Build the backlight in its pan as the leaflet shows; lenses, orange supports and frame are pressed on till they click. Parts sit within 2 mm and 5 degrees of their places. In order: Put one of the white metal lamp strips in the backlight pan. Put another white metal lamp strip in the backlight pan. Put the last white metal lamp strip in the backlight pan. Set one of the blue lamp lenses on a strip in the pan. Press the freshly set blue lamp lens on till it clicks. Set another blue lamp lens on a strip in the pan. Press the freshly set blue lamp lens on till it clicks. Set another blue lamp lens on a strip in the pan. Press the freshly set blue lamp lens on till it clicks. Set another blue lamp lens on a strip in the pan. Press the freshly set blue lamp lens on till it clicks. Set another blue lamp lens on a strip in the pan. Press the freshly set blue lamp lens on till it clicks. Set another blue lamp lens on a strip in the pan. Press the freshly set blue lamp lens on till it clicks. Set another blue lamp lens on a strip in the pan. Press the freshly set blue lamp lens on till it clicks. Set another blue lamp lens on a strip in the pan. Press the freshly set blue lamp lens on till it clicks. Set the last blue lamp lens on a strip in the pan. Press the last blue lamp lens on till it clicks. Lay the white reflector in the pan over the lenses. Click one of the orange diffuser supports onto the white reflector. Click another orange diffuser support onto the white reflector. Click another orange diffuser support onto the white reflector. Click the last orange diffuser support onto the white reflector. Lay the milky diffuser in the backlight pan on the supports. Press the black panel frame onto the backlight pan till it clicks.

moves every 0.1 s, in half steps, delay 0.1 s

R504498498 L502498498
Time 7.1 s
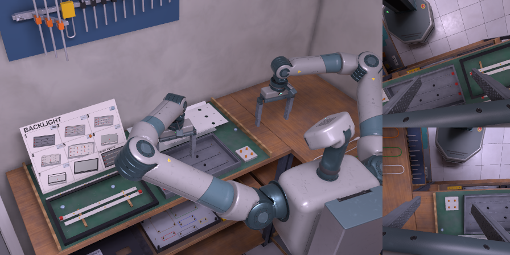C540 R595781598500600500407500464128e680714604 L493785541500600500407500464128e471705459

L502498500
L500498502502500500500
R502498500 L499498506504502502500
L495498511508504503500
L492500517512506503500e501500494
L486500524517506504500e501500490
L481500530521508504500e501500488
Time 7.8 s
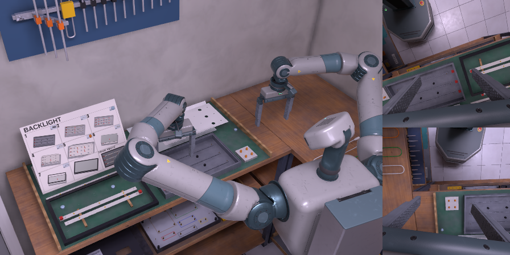C540 R595781598500600500407500464128e680714604 L492785543499600504406501466128e470706458

L477498534523510506500e498504484
L472494541527512507500e498506482
L469492547531514509500e498508478
L467488552535518510500e497510474
L465484556537520512500e497512472
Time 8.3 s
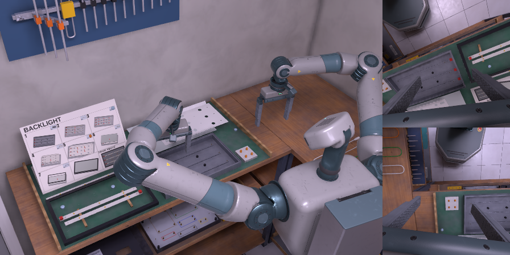C540 R595781598500600500407500464128e680714604 L486785552496597524403502474128e470707453

L464480560540522516500e497512470
L462472562544524518500e497516468
L464466564546528521500e496518464
L466458564549532523500e496520462
L470450563551534527500e494524462
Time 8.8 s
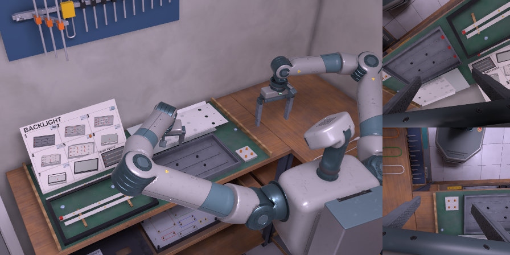C540 R595781598500600500407500464128e680714604 L479781563492587548401497489128e469710446

L474442561551536529500e494526460
L476434557556538533500e492534457
L477426551558540538500e491542453
L482418542563542542500e489554447
L491410533563542548500e487562447
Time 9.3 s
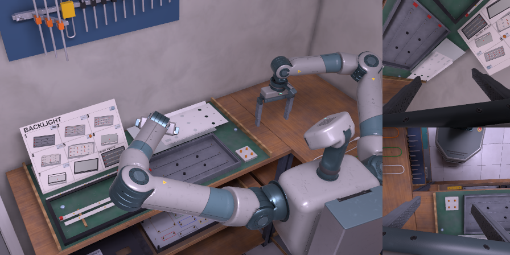C540 R595781598500600500407500464128e680714604 L473769574493562578403476510128e468717437

L500402522564542552500e487568451
L509396513562542558500e485572455
L519394504561542562500e484578461
L532394497561540566500e483580468
L545400487561540570500e481584476
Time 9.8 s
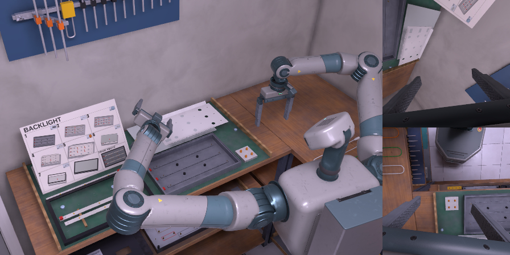C540 R595780598500600500407500464128e680714604 L473750578503524597424437518128e466730427

L562408480560540572500e482584480
L578420472560542576500e481586490
L591432467560542578500e480586500
L602446459562542580500
L616462452562544580500
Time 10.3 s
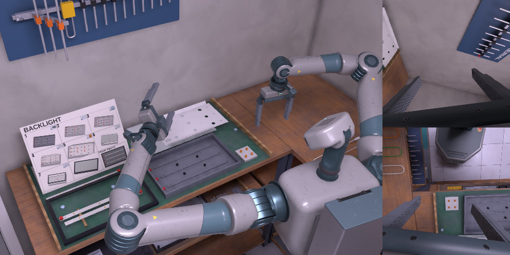C540 R595781598500600500407500464128e680714604 L486734574527491596469405500128e463745425

L625480447560544580500e479578528
L633498442561546582500e479570532
L634518438561546582500e476566543
L634536436561548582500
L628552435561548582500
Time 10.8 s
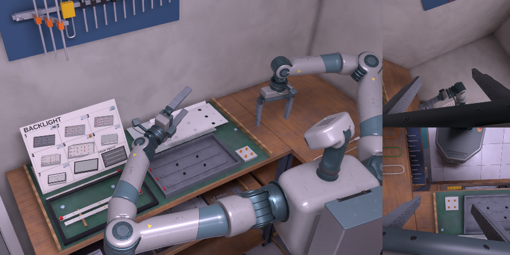C540 R595780598500600500407500464128e680714604 L512733563565480573521412457128e459758430

Re494502501 L620566437559548582500e480552562
L608580439559548582500e481546566
L598592440557550585500e479534572
L589604443557552585500e482526576
L569610451553552583500e482514576
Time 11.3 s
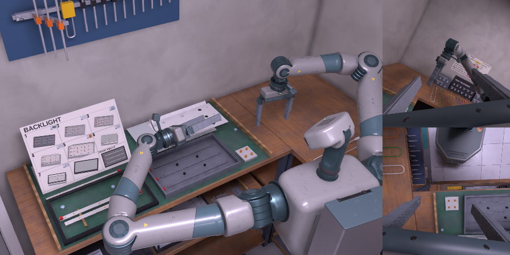C540 R595780598500600500407500464128e680714604 L531746552589498546539450423128e456766441

L552614457548552580500e486510578
L532616463546552578500e488504580
L515614468542552576500e487496574
L499612474538550577500e491490571
L484606482536548575500e493482571
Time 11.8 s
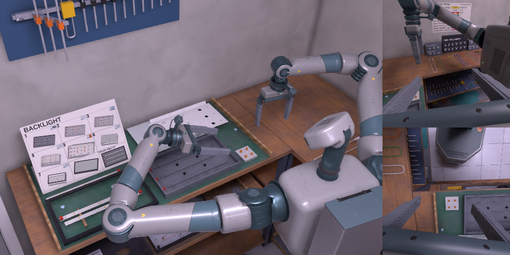C540 R595781598500600500407500464128e680714604 L539770544590540517519500402128e454766455

L471596489532548573500e493480569
Re498500500 L457588494529546569500e497474567
L448576499525544568500e501470564
L438566504521542566500e500466556
L432552507519538564500e504464558
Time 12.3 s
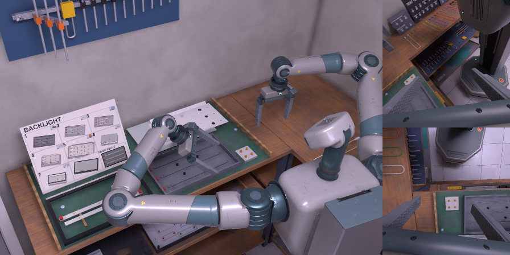C540 R595781598500600500407500464128e680714603 L531788543566575504482521404128e453761466

L429540509514536561500e503464552
L429530511512532557500e505464548
L429520513509530553500e504464542
L429512513509526549500e506466536
L433504513507524546500e505468532
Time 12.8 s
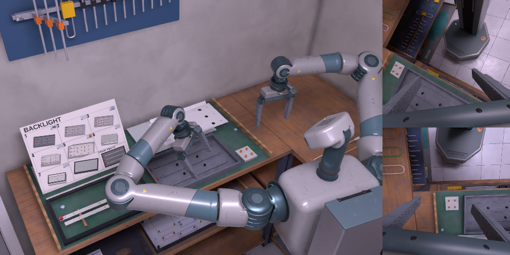C540 R595780598500600500407500464128e680714603 L518794545537593500456518412128e454754474

L439498512504520542500e505468528
L445494512504518538500e507470527
L451492511503514534500e507474525
L457490508503512530500e506476519
L464488506503510526500
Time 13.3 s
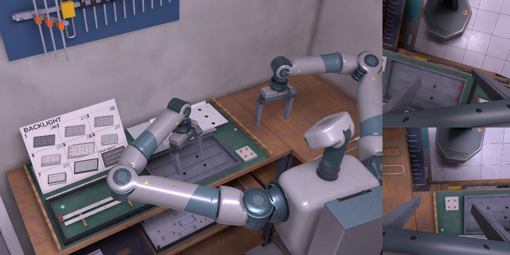C540 R595781598500600500407500464128e680714603 L506794548512599500442507419128e455749479

L472490505500508520500
L480490502499506514500
hold
L494496501501502506500
hold
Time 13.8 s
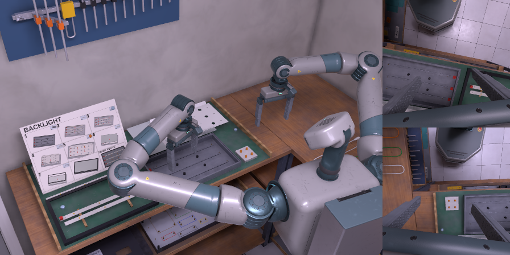C540 R595781598500600500407500464128e680714603 L501793549501600500438500422128e455747480

hold
hold
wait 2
L506496497
hold
L506494497
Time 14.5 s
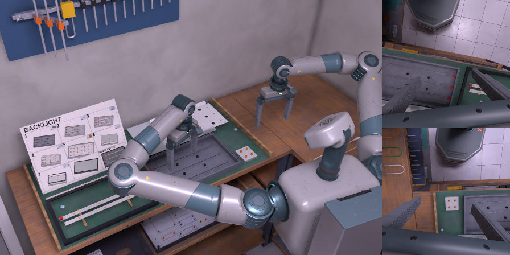C540 R595781598500600500407500464128e680714603 L501793549500600500437500422128e456747481

hold
hold
hold
hold
B504506504
B512516510
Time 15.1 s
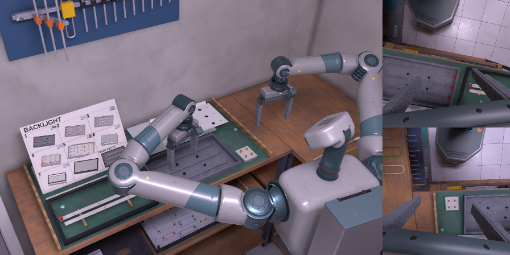C540 R594780598500600500407500464128e678714604 L501792548500600500438500422128e455747480

B520528516
B527538521
B532546526
B535551528
B535552529
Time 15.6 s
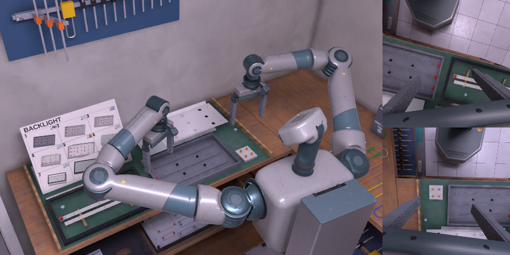C540 R559781602500600500410500456128e643714614 L469793544500600500444500417128e430747472

B533549528
B530544526
B525536521
B519527516
B511515509
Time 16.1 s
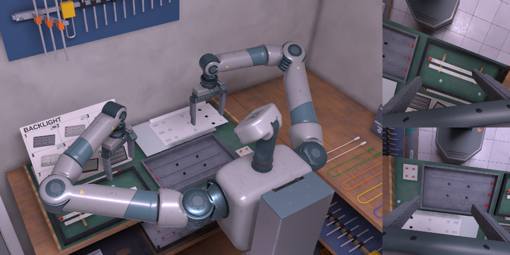C540 R521781601501600500414501449128e605714620 L437793536500600500452500412128e405746461

R510498499
hold
hold
hold
L494504499
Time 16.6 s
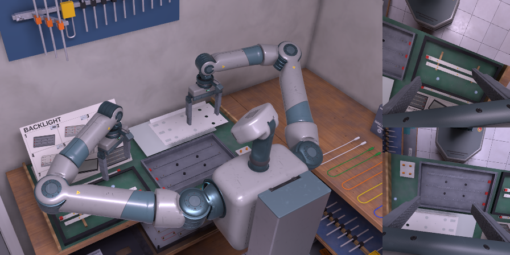C540 R521780601500600500414500448128e603714621 L437792535500600500452500412128e404746460

hold
hold
hold
R521508508500504500500 L496514498500486500460
R538520516500508500500 L482538498500470500460
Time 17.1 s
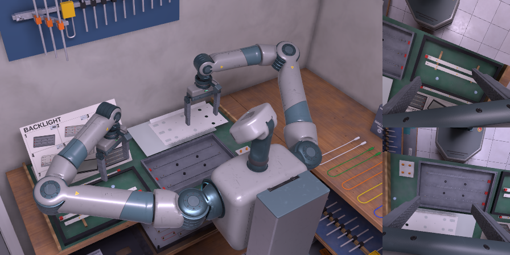C540 R521781601500600500414500448128e603714621 L436793535500600500453500412123e403747460

R566536532500514500500 L464568498500448500460
R589548543500518500500e590536519 L449592497500428500460
R608556551500522500500e608542517 L443606496500416500460
R616560554500522500500e618546512 L439614496500408502471
R618562554500524500500e619550508 L437616494500406502500
